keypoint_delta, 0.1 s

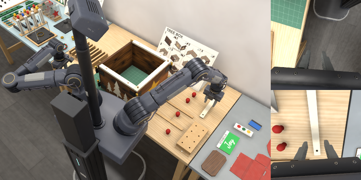R 481 1237 937, 0 100 0, 79 0 -61, 46. L -451 1149 1114, 0 100 0, -49 0 -87, 30. Base. Camera 1313, 1 77 64, 100 -1 0

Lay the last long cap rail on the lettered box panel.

R499513500500499499501499500 L500500500 B500500500
